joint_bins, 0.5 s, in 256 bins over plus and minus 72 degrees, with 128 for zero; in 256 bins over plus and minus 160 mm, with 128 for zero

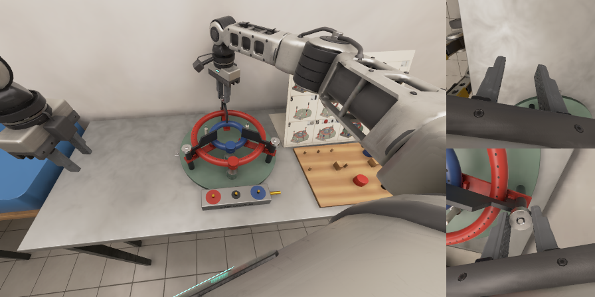R joints 83 22 -83 44 82 -88 -85, 606 -230 974, 0 0 -100, 96 29 0, 27. L joints 88 47 -85 105 89 -94 124, 435 193 1031, 0 0 -100, 91 -41 0, 38. Torso joints 475. Base. Head -22 52. Camera 110 -28 1341, 58 -23 -78, -37 -93 0

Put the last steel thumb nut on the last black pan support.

127 128 129 128 127 128 208 47 128 128 128 128 128 128 128 88 128 128 128 128 128 128
